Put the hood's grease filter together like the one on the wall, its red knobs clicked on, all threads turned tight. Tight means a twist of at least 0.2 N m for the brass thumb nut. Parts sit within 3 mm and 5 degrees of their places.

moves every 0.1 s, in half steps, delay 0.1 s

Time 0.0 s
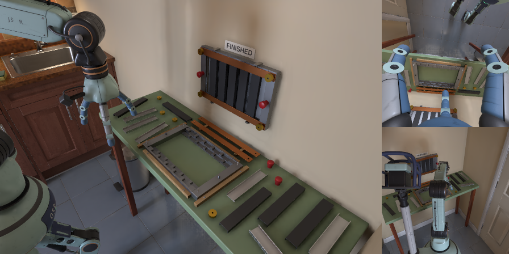C537 R442597388500600500471500596142t500418647i571541647m429541647e356521382

hold
B501499501
B505495505
B511490510
B516485514
B521480519
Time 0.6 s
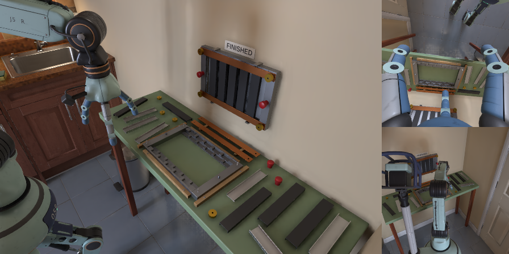C537 R445597388500600500469500595142t500418647i571541647m429541647e361521379

B526476523
B529473526
B533470529
B535468532
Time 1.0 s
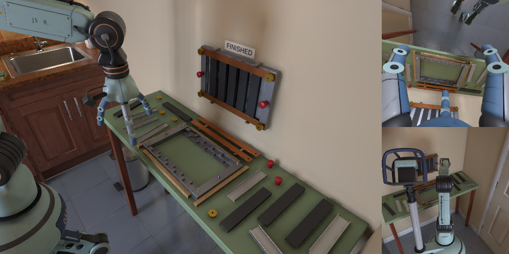C537 R459597388500600500462500593142t500418647i571541647m429541647e377521373

B538466534
B539465535
B540464535
B538465534
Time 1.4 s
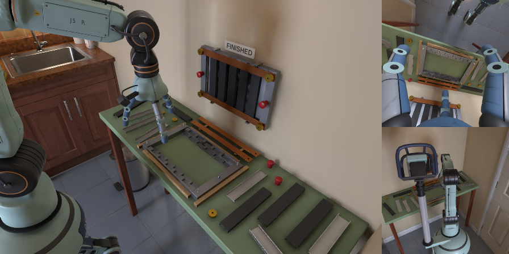C537 R475597389500600500454500589142t500418647i571541647m429541647e393521367

B538466534
B536468532
B533471530
B529473527
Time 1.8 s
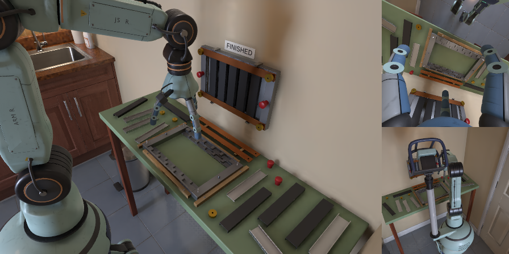C537 R497597393500600500444500583142t500418647i571541647m429541647e419521362

B525476524
B521480519
B517484515
B512489510
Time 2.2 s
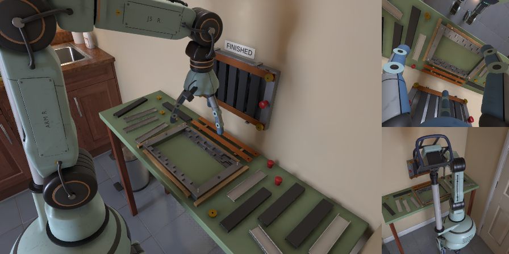C537 R509597396500600500439500579142t500418647i571541647m429541647e432521360

B506494506
hold
hold
hold
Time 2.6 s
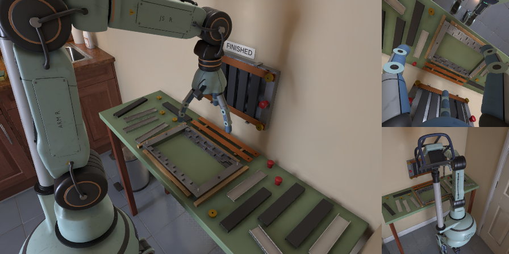C537 R512597397500600500438500578142t500418647i571541647m429541647e434521360

hold
hold
hold
hold
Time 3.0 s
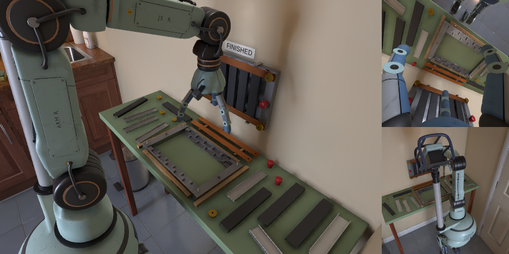C537 R511597397500600500438500578142t500418647i571541647m429541647e434521360

R487510516t500511500i491495500m509495500
R474520533t500512500i490494500m510494500
R457532551t500511500i490495500m510495500
R444542564t500507499i491495499m509495499
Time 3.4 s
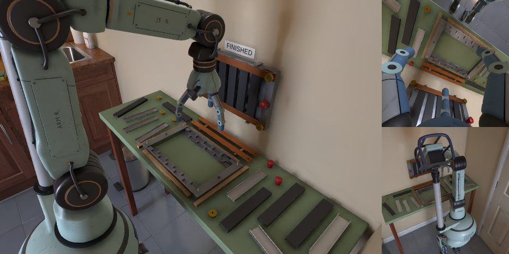C537 R506601404500600500438500578125t500430647i561535647m439535647e434521359

R440546570t500506500i491495500m509495500
R440546573502502501500t500505500i491494500m509494500
R439546575t500506500i490494500m510494500
R437546574t500507500i490494500m510494500
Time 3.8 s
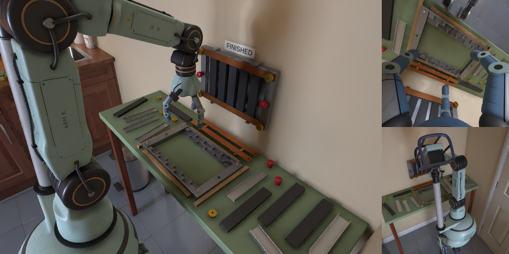C537 R493611419500600499438501579104t500437647i550529647m450529647e437521359

R437548574t500508500i490494500m510495500
R437548574t500508500i490494500m510494500
R440548573t500508500i490494500m510494500
R439548575t500508500i489494500m510494500
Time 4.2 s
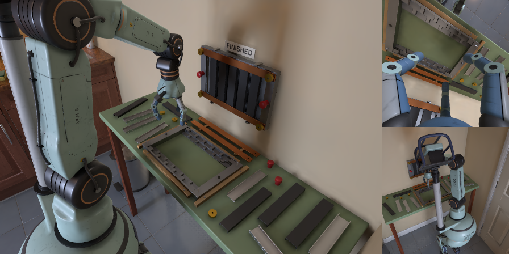C537 R481620433500600499438501579082t500445647i540523647m460523647e441522364

R438548576502502501500t500508500i489494500m511494500
R437546574t500511500i489494500m511494500
R437548574t500512500i489494500m511494500
R439548575t500512500i489494500m511494500
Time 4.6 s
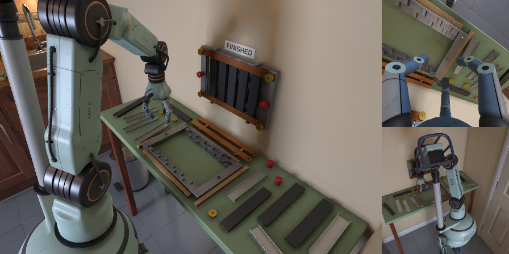C537 R468631449500600499439501579056t500456647i528516647m472516647e445525376

R438548576t500512500i489493500m511493500
R439548575t500513500i495497500m505497500
R440548573t500513500i495497500m505497500
R440546573502502501500t500513500
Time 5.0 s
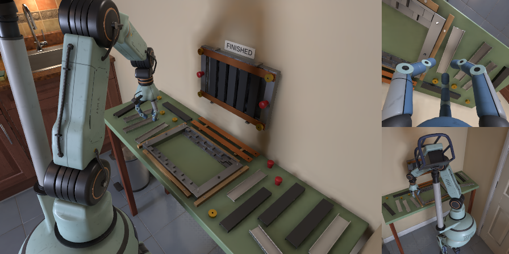C537 R452643468500600499439501579029t500474647i517510647m482510647e444532396

R446542568t500503498i492496497m508496497
R454536556t500512494i481489489m519489489
R468526539t500505498i494496497m507496497
R480516523t500514495i488493492m513493492
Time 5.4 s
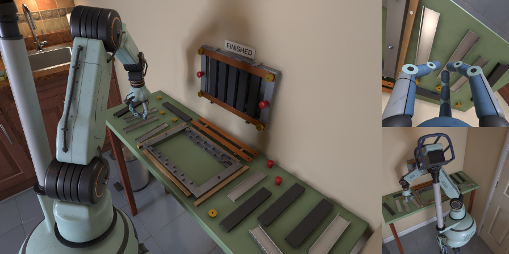C537 R443650479500600499440501580005t500484644i506504642m493504642e442538406

R492508512t500518491i482490486m519490486
R498502503t500496503i508506504m492506504
hold
Ri509507505m490506505
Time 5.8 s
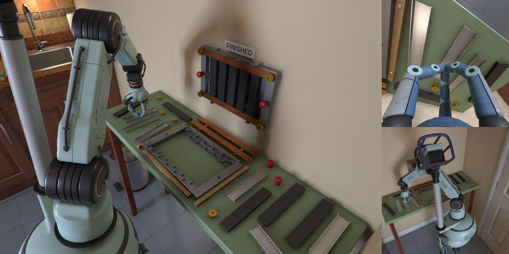C537 R441651482500600500440500580007t500487645i510505644m491505644e441540409

Rt500496502
Ri502501501m498501501
hold
hold
R500514500
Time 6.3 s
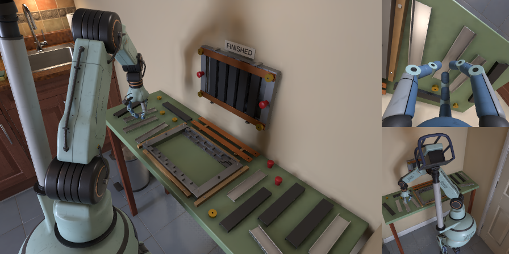C537 R441651482500600500440500580018t500483647i515508646m485508647e441540409

R498528499
R498534499
R498534499
R498532499
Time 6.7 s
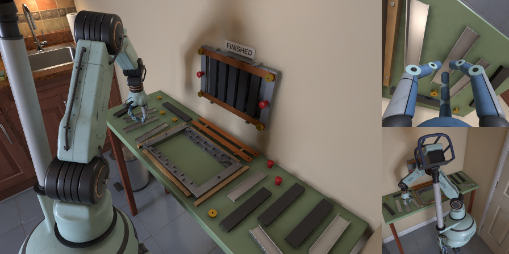C537 R441657481500600500440500580018t500483647i515508646m485508647e441542411

R498528499
R500524500
R500518500
R500510500
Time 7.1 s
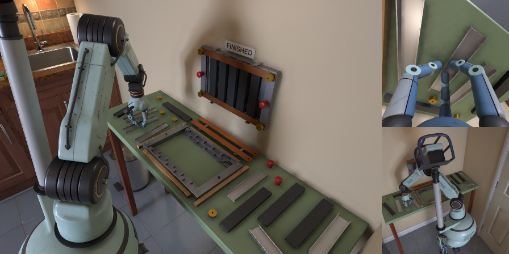C537 R441663481500600500440500580018t500483647i515508646m485508647e441545415

hold
hold
Rt500505500i496498500m504498500
hold
Rt500505500i496498500m504498500
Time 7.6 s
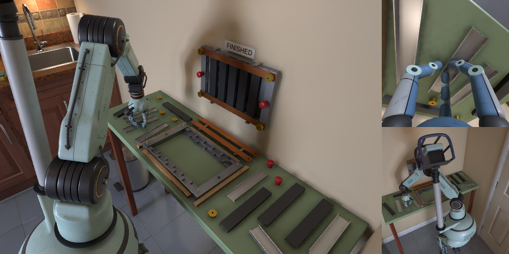C537 R441664481500600500440500580015t500485647i513508647m487508647e441545415

Rt500505500i495497500m505497500
Rt500505500
Rt500505500i495497500m505497500
Rt500500499i499500500m505497500
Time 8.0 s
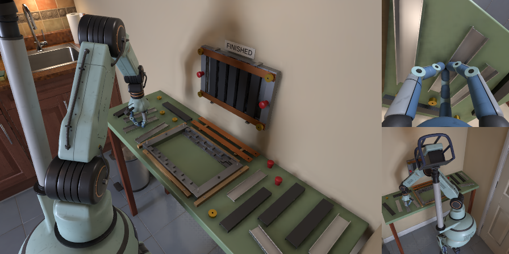C537 R441664481500600500440500580005t500490647i509506647m491506647e441545415

Rt500502499i498498499m502498499
Rt500507496i493495495m506495495
Rt500511495i488492493m511493492
R500496500t500513494i486492491m514492491
R500478500t500512494i488492492m513492492
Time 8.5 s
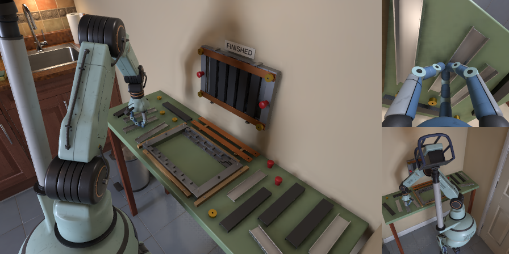C537 R441664481500600500440500580001t500491647i507505646m494504646e441545415

R503456499
R518440483
R537438465500498500500
R559460446
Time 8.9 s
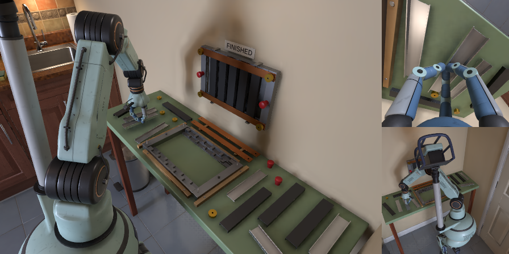C537 R442655480500600500440500580000t500492647i506505646m494505646e442541410

R577486433
R583498428
R582500427498498499500
R580500426
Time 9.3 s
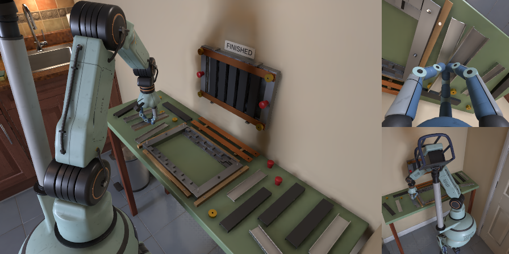C537 R457650466500600500439499579000t500492647i506505646m494505646e447534398

R578502429
R569512438500498500500
R552524453m511491492
R529530474
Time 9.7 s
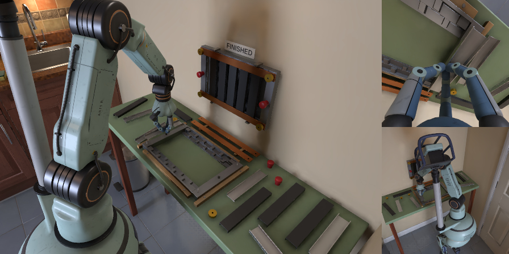C537 R475652450499600501438499578000t500492647i506505646m494505646e452531390

R511528490
R503516499
R500506500
hold
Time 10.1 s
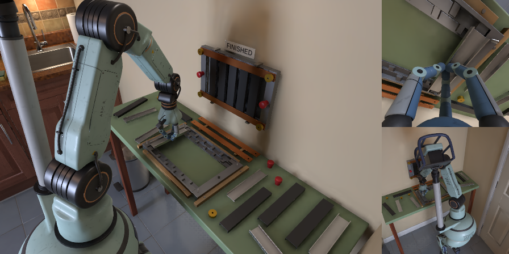C537 R478657447500600500438500578000t500492647i506505646m494505646e454533391

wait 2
R502500501
R507502504496498502500
R507504504495496504500
R503506502
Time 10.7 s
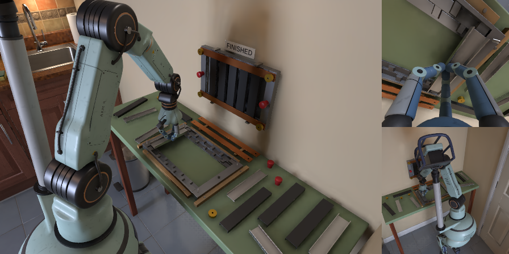C537 R479657448499600499437500577000t500492647i506505646m494505646e455534393

R500508500t500512493
R500508500
R500508500
R500510500
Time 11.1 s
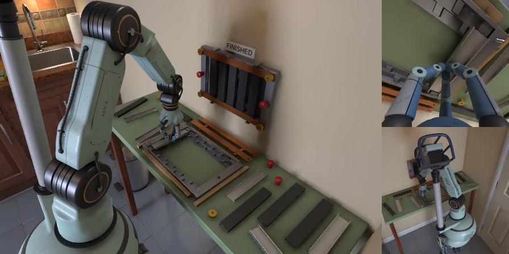C537 R479659448498600498436500577000t500492646i506505646m494505646e455534394

R500510500
R502510501
R502510501503500499500
R499510502504500498500
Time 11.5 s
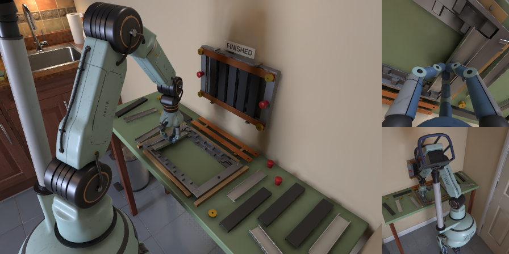C537 R479661448498600498436500577000t500492646i506505646m494505646e456535395

R498508499502500497500t500511494m512492491
R498504499
hold
hold
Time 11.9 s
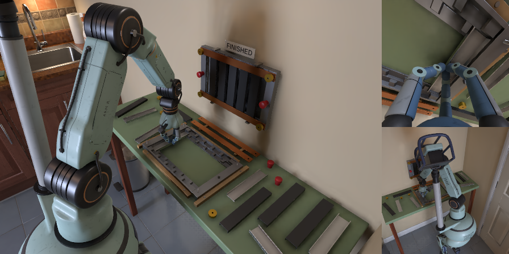C537 R479663448500600500436500577000t500492646i506505646m494505646e456535395

Rt500508496i491493494m509494494
Rt500503499i497498498m503498498
Rt500499500i501500500m499500500
Rt500497500i503501500m497501500
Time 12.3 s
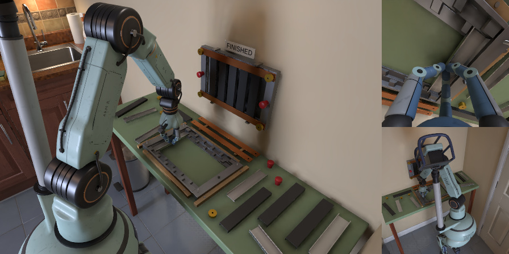C537 R479663448500600500436500577001t500491647i506506646m493506646e456535395

Rt500495500i504502500m496502500
Rt500492500i508503500m493503500
Rt500494500i509503500m493503500
Ri505501500m495501500
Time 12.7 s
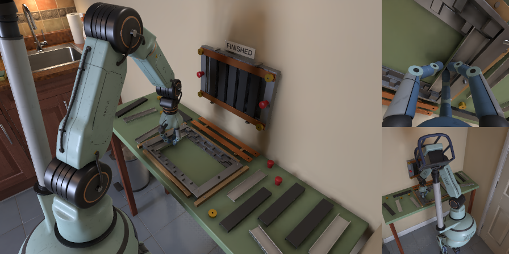C537 R479663448500600500436500577015t500484647i513508646m487508646e456535395

hold
hold
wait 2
R500496500
R500478500
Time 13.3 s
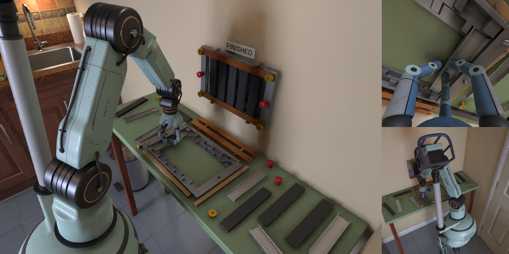C537 R479663448500600500436500577019t500483647i515509646m485508646e456535395

R497458505
R481448526500502500500
R461450549
R445470569500502500500
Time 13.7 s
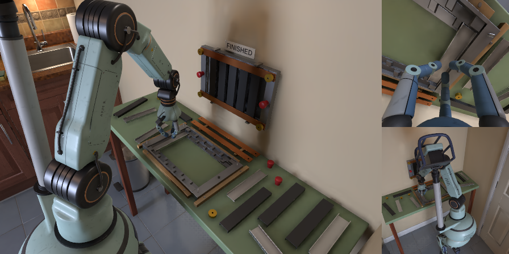C537 R476654452500600500437500578019t500483647i515509646m485508646e453533392

R437492581500504500500
R434502586500504500500
R432502585500504500500
R432500585502504501500
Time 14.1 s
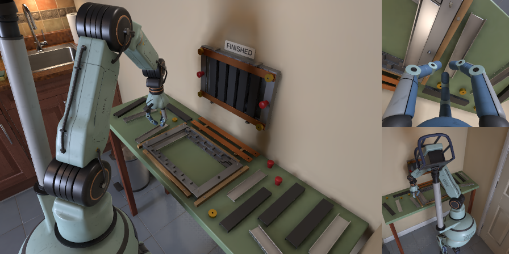C537 R463651469500600499439501579019t500483647i515509646m485508646e449536400

R434500583502504501500
R435502584502504501500
R434502586
R440502578502502501500
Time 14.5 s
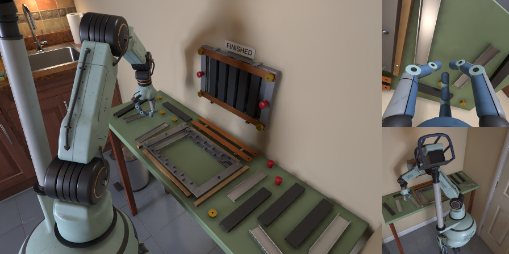C537 R446651490500600499441501581019t500483647i515509646m485508646e443546415

R447500566500504500500
R463500545
R478500526
R490500512
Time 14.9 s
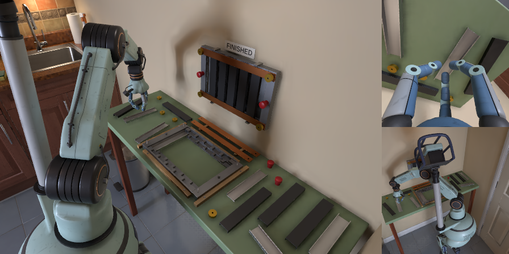C537 R438651501500600499443501582019t500483647i515509646m485508646e438552423

R498500503
hold
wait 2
R500514500502500501500
R498528499
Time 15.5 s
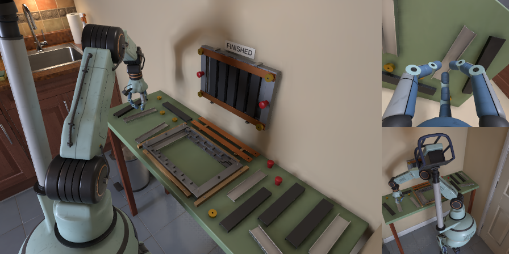C537 R437652502500600500443500582019t500483647i515509646m485508646e438553423

R499536497
R499536497
R500530500
R500526500
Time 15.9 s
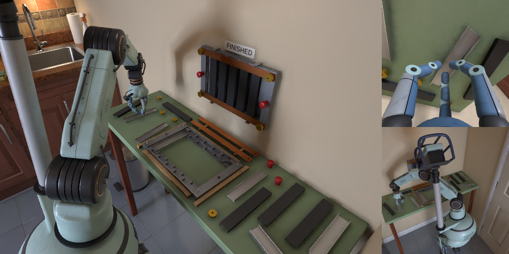C537 R437658501500600500443500582019t500483647i515509646m485508646e438555425

R500524500
R500518500
R500510500
hold
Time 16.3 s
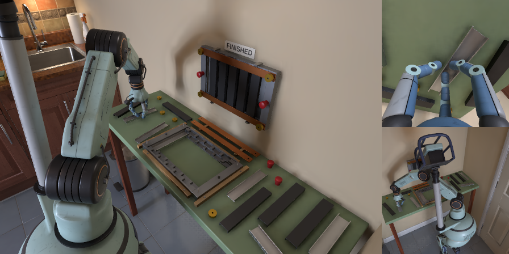C537 R437664501500600500443500582019t500483647i515509646m485508646e438557426

hold
Rt500505500i497498501m504498501
hold
Rt500505500i496498500m504498500
Rt500505500i495497500m505497500
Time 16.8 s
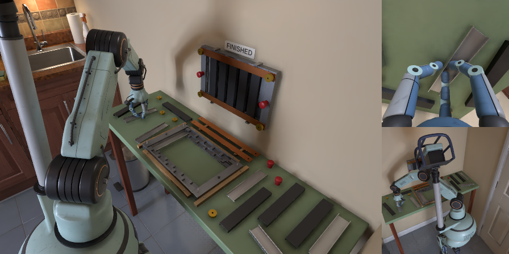C537 R437664501500600500443500582014t500486647i513508647m487507647e438557427

Rt500505500i495497500m505497500
Rt500505500i495497500m505497500
Rt500500499m505497499
Rt500504498i496498498m504498498
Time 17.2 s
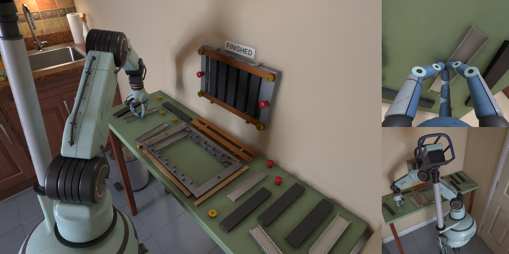C537 R437664501500600500443500582004t500490648i509505647m491505647e438557426

Rt500508496i492495495m508495495
Rt500513494i488492492m512492492
R500498500t500513493i488491491m512491491
R500480500
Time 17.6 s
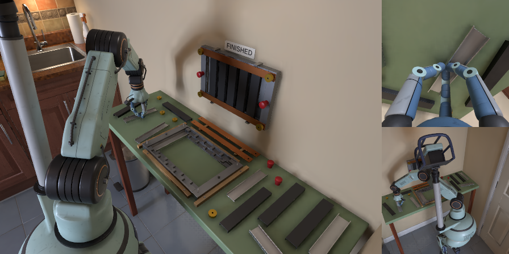C537 R437664501500600500443500582000t500491647i506505646m494505646e438557427

R501458498m511491492
R513440484t500511494
R527436465
R546456441502498501500
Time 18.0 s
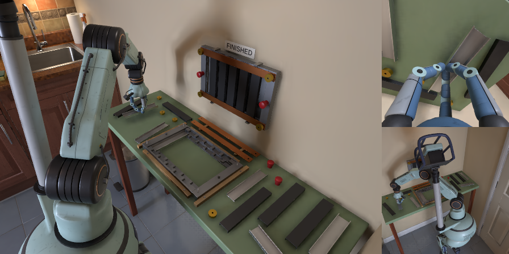C537 R439654499500600500443500582000t500491647i506504646m494504646e439553423

R557486425
R561498418500498500500
R563500419498498499500
R564500417498496499500
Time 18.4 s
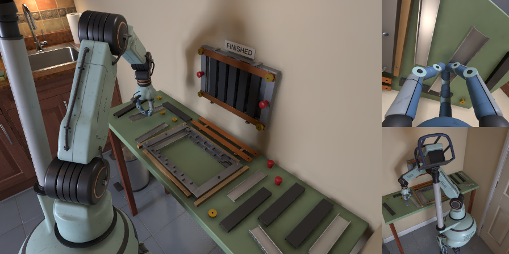C537 R451651483499600501442499581000t500491647i506504646m494504646e444542411

R564500417i490491493m510490493
R564500417498498499500
R562500416498498499500
R562500416
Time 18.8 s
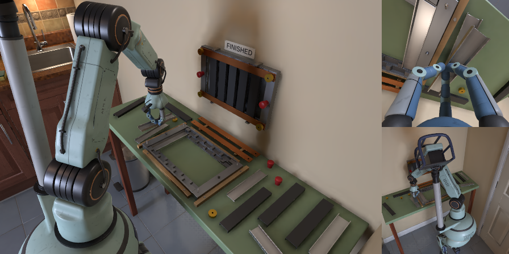C537 R467651462500600501440499580000t500491647i506504646m494504646e450534396

R564500417498498499500
R564500417498496499500
R562502421
R552514431
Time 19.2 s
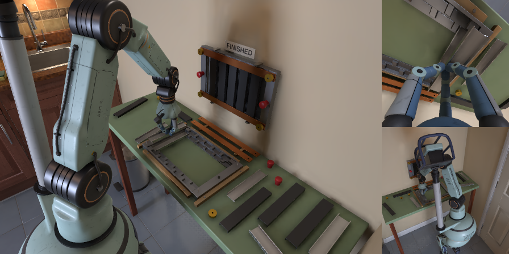C537 R478651446500600501438499579000t500491647i506504646m494504646e452531388

R540526447498498499500
R522530474
R507526493t500512493i491490493m509490492
R500516500
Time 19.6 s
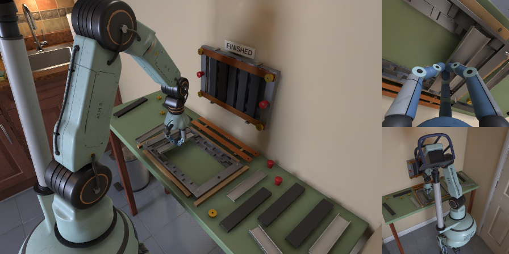C537 R486656437500600501437499578000t500491647i506504646m494504646e454530385

hold
hold
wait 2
R502500501499500502500
R504500505496500502500
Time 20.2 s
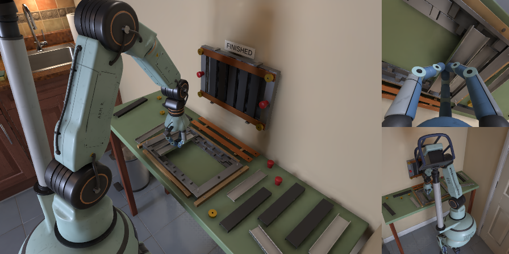C537 R486658437500600500437500578000t500491647i506504646m494504646e455531387

R509502508496500502500
R507504507496500502500m508490493
R503506502
R502506501
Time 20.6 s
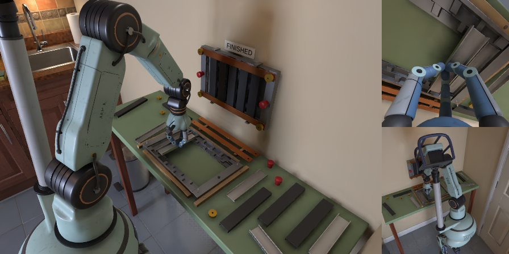C537 R487658438498600498437501578000t500491647i506504646m494504646e457532389

R500508500
R500508500
R500508500
R500508500
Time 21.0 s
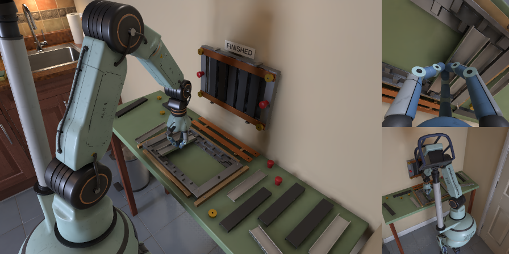C537 R487660438498600497437501578000t500491647i506504646m494503646e457533390

R502510501t500513493i492490494m508490494
R502510501
R500510500502500497500
R498508499
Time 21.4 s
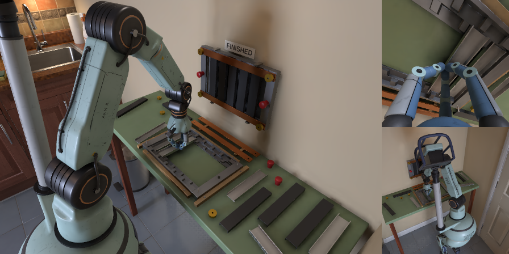C537 R487662439498600497437501578000t500491647i506503646m494504646e458534391

hold
R500502500501500498500
hold
hold
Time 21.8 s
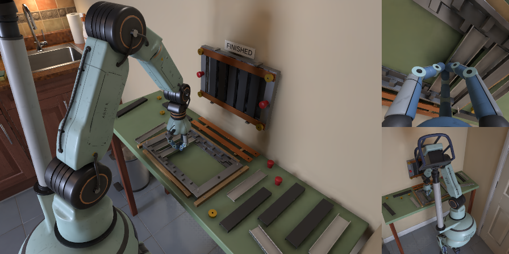C537 R487663439500600499437501578000t500491647i506503646m494503646e458534391

Rt500507497i496495497m504494497
Rt500501500i500499500m500499500
Rt500498500i502501500m498501500
Rt500496500i503502500m496502500
Rt500493499i508504500m492504500
Rt500493499i508504500m491504500
